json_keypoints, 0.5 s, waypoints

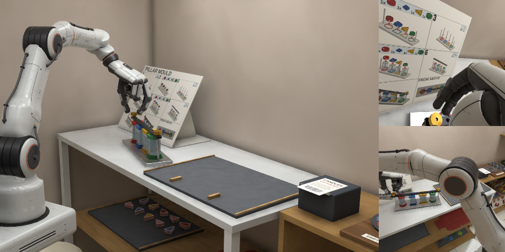R 705 64 939, -1 -1 -100, 33 -94 0, 29, tips 20 41 177, 34 92 178, 9 92 178, -15 60 80, -32 59 73. Base. Camera -880 -1125 1350, 84 49 -24, 51 -86 0
{"arm": {"points": [706.1, 64.8, 1058.7, 696.7, 87.4, 938.6, 713.0, 40.7, 938.7], "thumb": [20.3, 41.1, 176.8], "index": [33.7, 91.9, 178.0], "middle": [8.9, 91.8, 178.1], "ring": [-14.6, 60.2, 80.2], "little": [-31.8, 59.1, 73.1]}, "base": [0.0, 0.0, 0.000]}

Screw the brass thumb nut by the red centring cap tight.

{"arm": {"points": [703.8, 63.5, 1062.8, 678.2, 74.0, 942.9, 728.2, 52.4, 942.8], "thumb": [21.4, 38.4, 176.8], "index": [33.7, 93.4, 178.0], "middle": [8.9, 93.8, 178.1], "ring": [-14.3, 57.3, 91.0], "little": [-30.7, 56.3, 81.0]}, "base": [0.0, -0.1, 0.000]}
